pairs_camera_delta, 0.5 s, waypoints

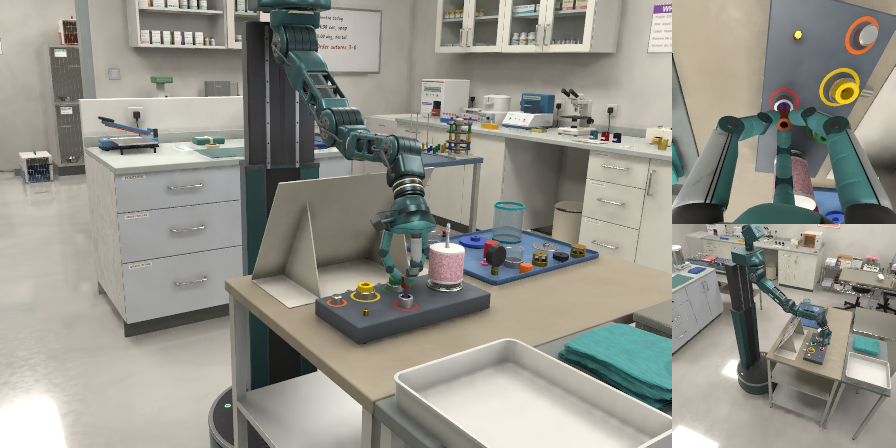R 139 100 1177, -2 96 26, -22 -26 94, 13, tips 0 -14 152, 13 8 152, -13 8 152. Base. Camera 508, 1 -97 -26

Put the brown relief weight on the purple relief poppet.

position x=+0 y=+3 z=+1 rotation rx=-0.1 ry=+0.0 rz=+0.0 grip=-13 thumb thumb_x=+0 thumb_y=+9 thumb_z=-5 index index_x=-9 index_y=-7 index_z=-5 middle middle_x=+10 middle_y=-9 middle_z=-7 | base forward=+0 left=+0 turn_left=+0.0
